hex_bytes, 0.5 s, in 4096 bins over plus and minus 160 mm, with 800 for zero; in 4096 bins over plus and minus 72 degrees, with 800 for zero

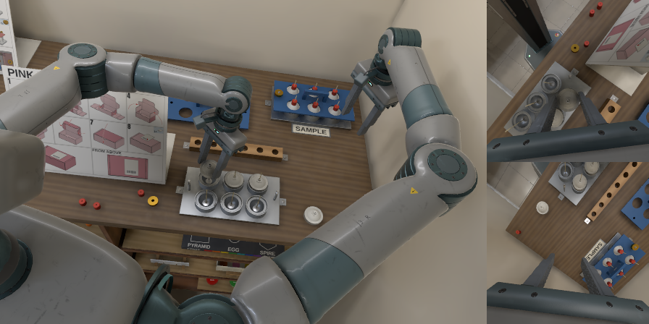R 396 723 627, 0 100 0, -44 0 90, 67. L 3 852 527, -19 97 -17, -66 0 75, 54. Base. Camera 950, 10 84 54, 99 -12 0

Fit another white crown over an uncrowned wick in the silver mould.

8008008008008008007AE7EB7FE848800800800A6D800800800
